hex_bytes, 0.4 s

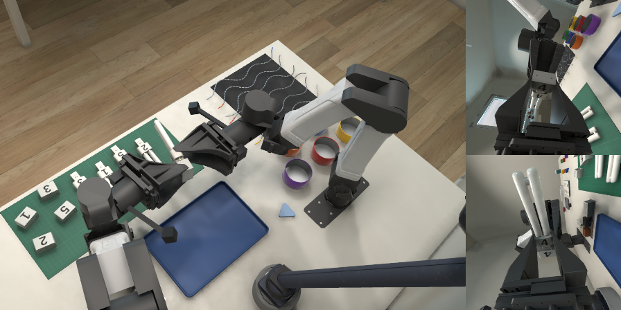R -17 784 496, -74 -1 -67, 3 100 -4, 31. L -5 781 440, 68 1 73, 4 100 -5, 39. Camera 965, 11 84 53, 99 -12 0

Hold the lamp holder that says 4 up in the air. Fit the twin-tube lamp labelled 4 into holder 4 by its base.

79E8048037FB81680CB6F81A8038027FC82980E9BB
